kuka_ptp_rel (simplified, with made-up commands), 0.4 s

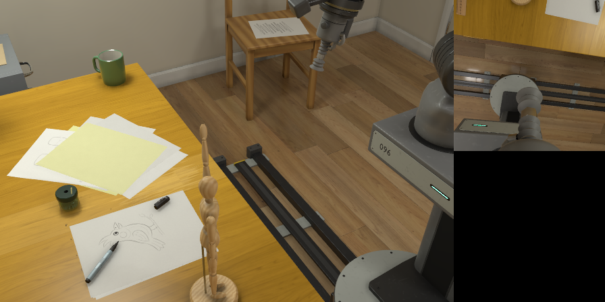R joints 35 -13 28 117 8 59 148, 432 -15 435, 28 -1 -96, 35 -93 12, 40. Torso joints 511. Camera 916 588 857, -36 -70 -62, -88 47 -2

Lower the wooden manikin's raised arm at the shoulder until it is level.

PTP_REL {A1 -0.95, A2 14.66, A3 4.94, A4 -11.11, A5 -10.36, A6 -3.63, A7 10.03}
